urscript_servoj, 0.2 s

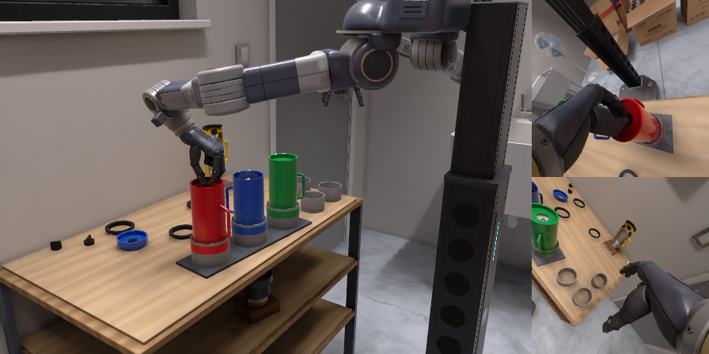R joints 92 76 -75 120 83 -74 3, 392 -311 347, -1 -1 -100, 93 37 -2, 96, tips 15 -12 123, 24 106 124, 6 107 125, -10 40 66, -22 40 59. L joints 46 81 -96 59 109 -109 -135, 445 311 232, -1 4 -100, 88 48 1, 0, tips 19 -39 124, 23 -54 125, 6 -50 123, -10 -42 56, -22 -42 51. Torso joints 669. Base. Camera -345 1141 615, 56 -77 -31, -81 -59 -1
servoj([1.6082, 1.3336, -1.3056, 2.0955, 1.4461, -1.2920, 0.0528]) # right
rq_move(0) # right
set_thumb([0.015, -0.012, 0.123]) # right
set_index([0.024, 0.106, 0.124]) # right
set_middle([0.006, 0.107, 0.125]) # right
set_ring([-0.010, 0.040, 0.066]) # right
set_little([-0.022, 0.040, 0.059]) # right
servoj([0.8019, 1.4165, -1.6716, 1.0278, 1.9042, -1.9015, -2.3576]) # left
rq_move(255) # left
set_thumb([0.019, -0.039, 0.124]) # left
set_index([0.023, -0.054, 0.125]) # left
set_middle([0.006, -0.050, 0.123]) # left
set_ring([-0.010, -0.042, 0.056]) # left
set_little([-0.022, -0.042, 0.051]) # left
set_torso([0.669])
set_base([0.000, 0.000, 0.0000])

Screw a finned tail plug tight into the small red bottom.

servoj([1.5982, 1.3390, -1.3026, 2.0923, 1.4467, -1.2939, 0.0600]) # right
set_thumb([0.014, -0.012, 0.123]) # right
set_index([0.025, 0.106, 0.124]) # right
servoj([0.7951, 1.3947, -1.6876, 1.0097, 1.8869, -1.8811, -2.3798]) # left
set_thumb([0.023, -0.086, 0.091]) # left
set_index([0.018, -0.028, 0.111]) # left
set_middle([0.004, -0.032, 0.109]) # left
set_ring([-0.010, -0.042, 0.057]) # left
set_torso([0.668])
set_base([0.000, 0.000, 0.0001])
